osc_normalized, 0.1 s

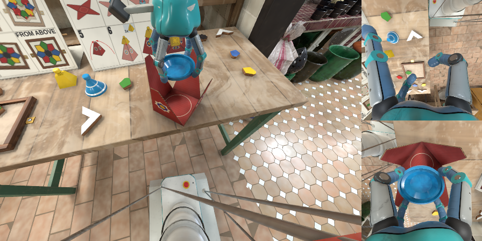R 398 -35 975, 0 0 -100, 78 -63 0, 82, tips 0 -50 123, 48 0 123, 0 46 123, -47 0 123. L 328 256 1141, 0 1 -100, -70 -71 -1, 36, tips 0 25 111, 95 0 110, 0 -25 111, -96 0 108. Base. Head -8 60. Camera 143 -9 1154, 50 -7 -86, -14 -99 0

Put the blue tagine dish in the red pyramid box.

[-0.002, 0.000, -0.106, 0.000, 0.000, 0.000, -0.07, 0.000, 0.000, 0.000, 0.000, 0.000, 0.000, 0.000, 0.000, 0.000, 0.000, 0.000, 0.000, 0.000, 0.000, 0.000, 0.000, 0.000, 0.000, 0.44, 0.000, 0.000, 0.000, 0.000, 0.000, 0.000, 0.000, 0.000, 0.000, 0.000, 0.000, 0.000, 0.000, 0.000, 0.000, 0.000, 0.000]
